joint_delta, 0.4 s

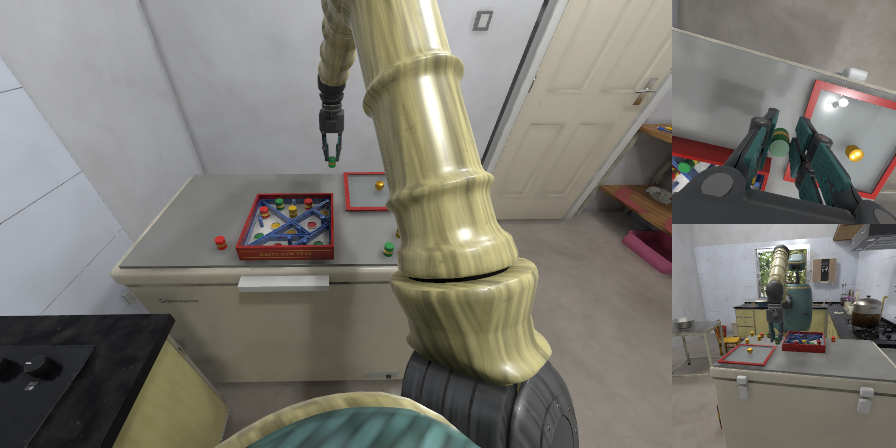R joints 142 16 -28 81 7 -58 8, 757 -630 993, 1 -1 -100, -69 -72 0, 25. Torso joints 527. Base. Head -43 40. Camera 113 -58 1386, 57 -52 -64, -68 -74 0

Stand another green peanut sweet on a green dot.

R588434503685508576516497 B500500500
